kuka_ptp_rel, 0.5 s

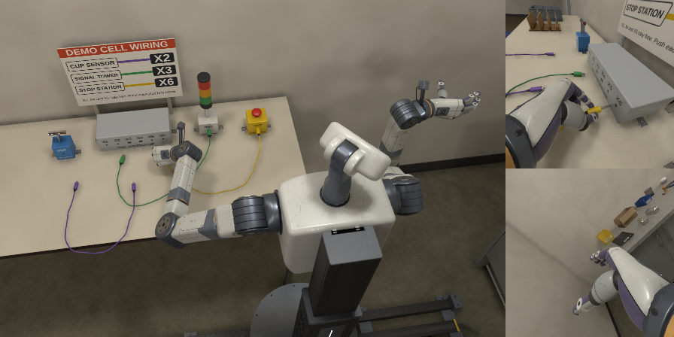R joints 44 11 9 143 -64 -100 77, 377 -483 501, 76 -64 -14, -64 -77 4, 96, tips 15 -12 123, 21 106 124, 4 106 125, -13 107 122, -28 104 102. L joints 22 44 -26 87 -1 -72 128, 629 484 46, 64 0 -77, 0 -100 0, 3, tips 16 -34 124, 16 -59 126, 7 -45 63, -10 -43 56, -22 -42 51. Torso joints 678. Base. Camera -635 341 1647, 57 -10 -81, -15 -99 1

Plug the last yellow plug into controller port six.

L: PTP_REL {A1 1.71, A2 -0.14, A3 -0.36, A4 -1.57, A5 2.17, A6 0.47, A7 -3.32}
L: GRIP(0.0)
